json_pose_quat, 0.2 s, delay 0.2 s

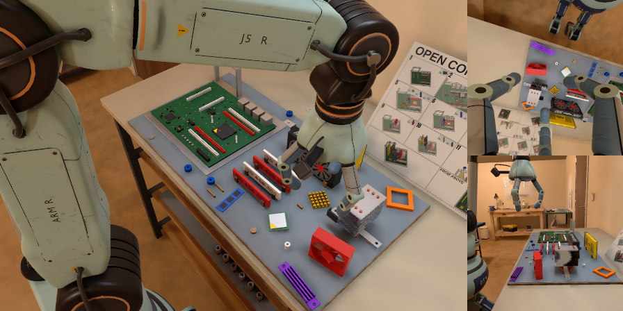R 305 -127 270, 0 0 -100, 24 97 0, 74, tips 0 -52 147, 36 20 143, -36 20 143. Base. Camera -29 -344 726, 42 56 -71, 78 -63 -4
{"arm": {"position": [0.305, -0.127, 0.270], "rotation": [0.001, 0.120, 0.993, -0.002], "gripper": 0.074, "thumb": [0.000, -0.052, 0.147], "index": [0.036, 0.020, 0.143], "middle": [-0.036, 0.020, 0.143]}, "base": [0.000, 0.000, 0.000]}

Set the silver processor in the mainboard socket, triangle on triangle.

{"arm": {"position": [0.308, -0.108, 0.220], "rotation": [0.003, 0.168, 0.986, -0.001], "gripper": 0.050, "thumb": [0.000, -0.034, 0.136], "index": [0.028, 0.015, 0.132], "middle": [-0.027, 0.015, 0.132]}}
